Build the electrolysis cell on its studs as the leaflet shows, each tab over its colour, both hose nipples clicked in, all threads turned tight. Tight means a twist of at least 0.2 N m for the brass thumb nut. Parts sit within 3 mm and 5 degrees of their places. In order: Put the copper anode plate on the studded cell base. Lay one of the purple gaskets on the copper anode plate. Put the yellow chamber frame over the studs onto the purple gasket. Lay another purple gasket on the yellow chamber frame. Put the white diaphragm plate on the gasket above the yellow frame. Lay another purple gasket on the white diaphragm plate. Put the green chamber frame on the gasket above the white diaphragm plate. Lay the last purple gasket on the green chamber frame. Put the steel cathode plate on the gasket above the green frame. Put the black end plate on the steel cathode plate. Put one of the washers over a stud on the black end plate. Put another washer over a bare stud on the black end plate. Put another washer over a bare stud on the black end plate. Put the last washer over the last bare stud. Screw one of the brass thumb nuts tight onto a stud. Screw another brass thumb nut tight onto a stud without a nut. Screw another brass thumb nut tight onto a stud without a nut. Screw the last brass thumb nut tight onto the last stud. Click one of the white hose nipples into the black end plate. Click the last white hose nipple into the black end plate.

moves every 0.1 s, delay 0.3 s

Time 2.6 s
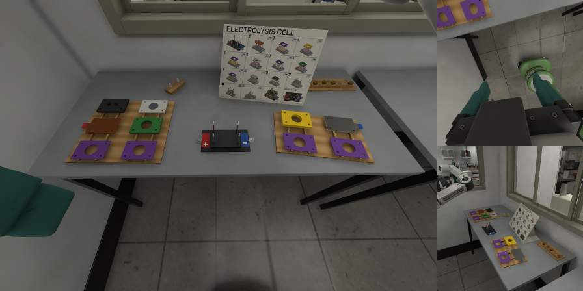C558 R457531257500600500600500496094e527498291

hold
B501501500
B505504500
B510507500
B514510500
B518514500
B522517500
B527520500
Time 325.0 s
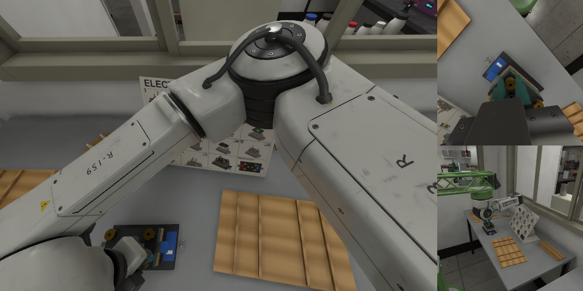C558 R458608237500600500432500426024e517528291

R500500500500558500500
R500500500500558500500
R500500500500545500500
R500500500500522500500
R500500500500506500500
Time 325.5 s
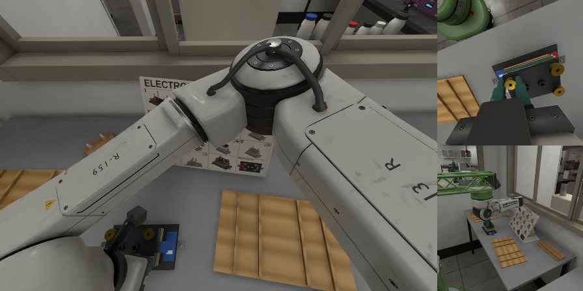C558 R458608237500600500403500525024e518531291

hold
hold
R500500500500500500510
R500500500500500500507
hold
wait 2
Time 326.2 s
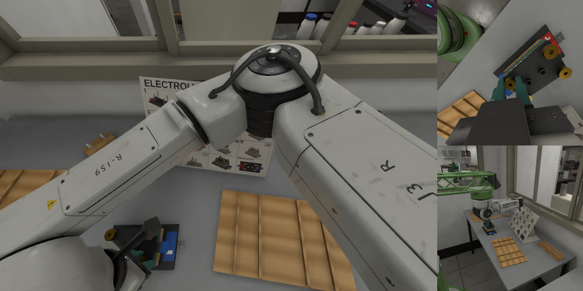C558 R458608237500600500415500553024e519533291

hold
R500499500500487500500
R500499500500464500500
R501500500500448500500
R501500500500442500500
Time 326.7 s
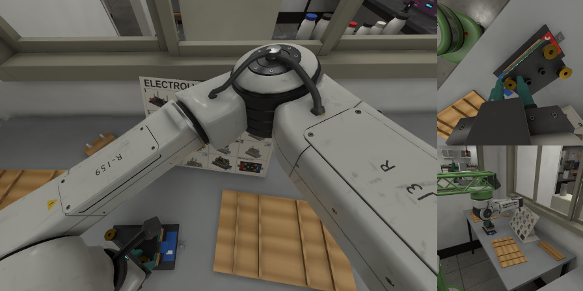C558 R458608237500600500415500553031e519533291

R500499499500441500500
R500499500500442500500
R500500500500442500500
R500500500500442500500
R500500499500441500500
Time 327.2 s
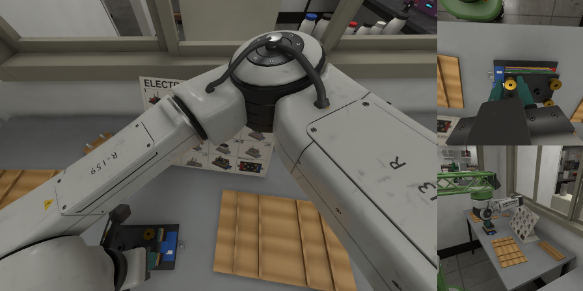C558 R458608237500600500406500467031e518530291

R500499500500441500500
R500499500500442500500
R500500500500442500500
R500500500500442500500
R500500500500442500500
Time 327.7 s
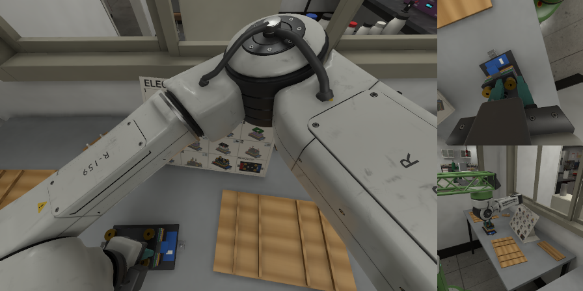C558 R458608237500600500486500401031e517526290

R500499500499442500500
R500499500499441500500
R500500500500441500500
R500500499500442500500
R501500500500442500500
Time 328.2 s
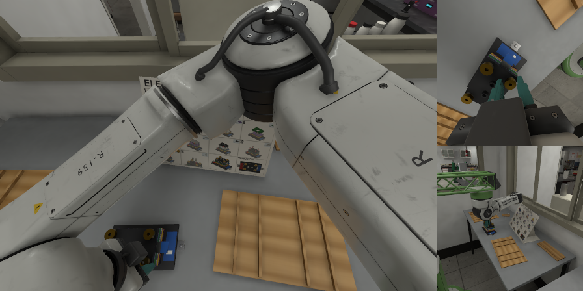C558 R458608237500600500581500441031e516524290

R501500500500442500500
R500499500500442500500
R499499500500442500500
R500500500500442500500
R500500500500441500500
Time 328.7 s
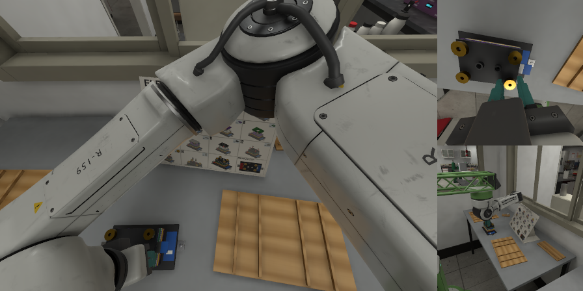C558 R458608237500600500589500545031e516522290

R500500500500454500500
R500500500500478500500
hold
hold
R500499499500500500469
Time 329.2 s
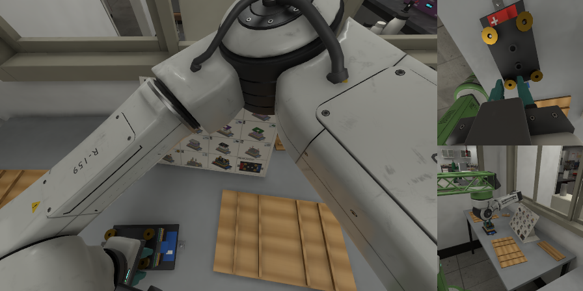C558 R458608237500600500509500600031e515520290

hold
hold
hold
hold
hold
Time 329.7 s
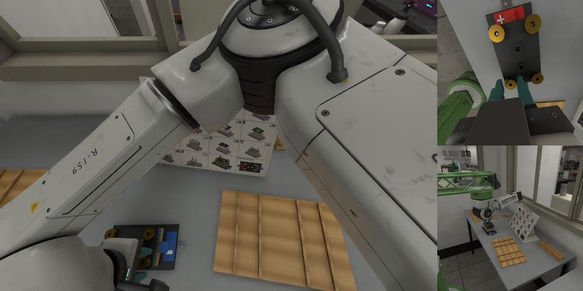C558 R458608237500600500503500600031e515520290

hold
hold
R500500500500504500500
R500500500500524500500
R500500500500546500500
R500500500500556500500
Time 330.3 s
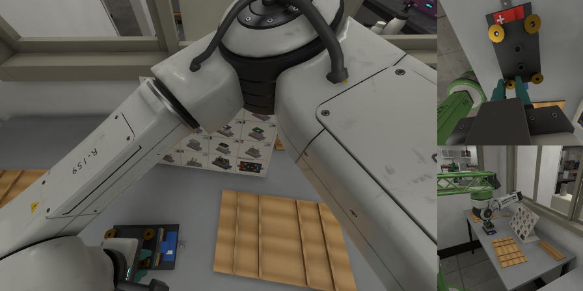C558 R458608237500600500504500600024e515520289

R500500500500558500500
R500500500500558500500
R500500500500558500500
R500500500500558500500
R500500500500558500500
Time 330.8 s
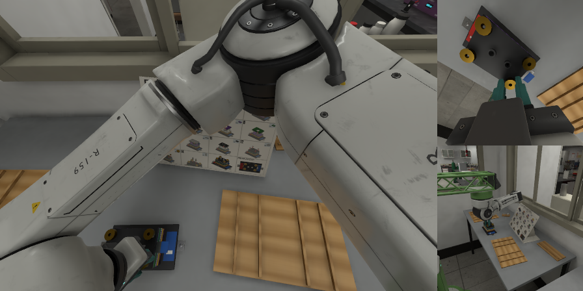C558 R458608237500600500573500568024e515521290

R500500500500558500500
R500500500500558500500
R500500500500558500500
R500500500500558500500
R500500500500558500500
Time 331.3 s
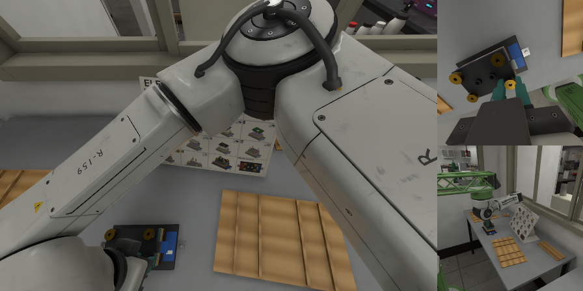C558 R458608237500600500595500467024e516523290

R500500500500558500500
R500500500500558500500
R500500500500558500500
R500500500500558500500
R500500500500558500500
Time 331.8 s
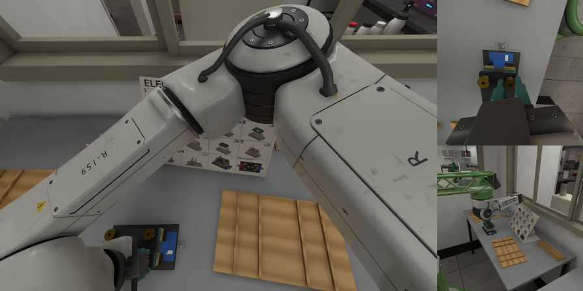C558 R458608237500600500515500401024e517525290

R500500500500558500500
R500500500500558500500
R500500500500558500500
R500500500500558500500
R500500500500558500500
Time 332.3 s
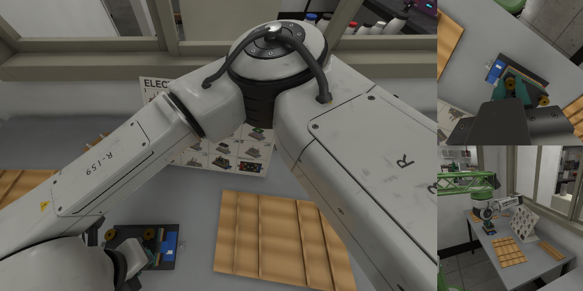C558 R458608237500600500420500440024e517528291

R500500500500554500500e504512501
R500500500500534500500
hold
R500500500500502500500
hold
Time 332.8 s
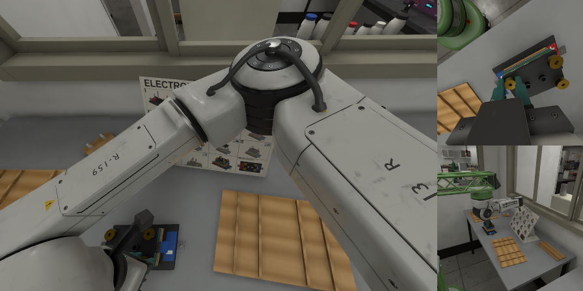C558 R458608237500600500409500541024e519532291

hold
R500500500500500500510
R500500500500500500507
hold
hold
hold
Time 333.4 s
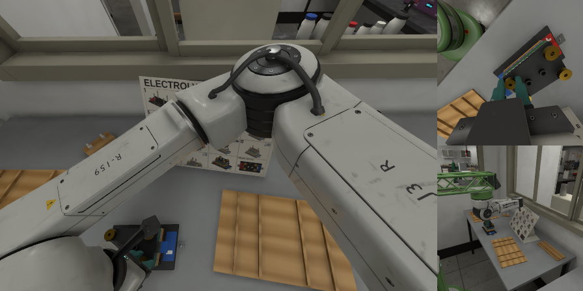C558 R458608237500600500414500551024e519533291

hold
R500500500500496500500
R500500500500475500500
R500499500500454500500
R501499500500444500500
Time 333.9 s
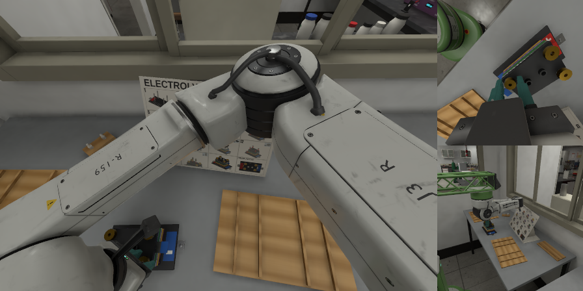C558 R458608237500600500413500550031e519533291

R501500499500442500500
R500500499500442500500
R500499500500442500500
R500499500500441500500
R500500500500441500500
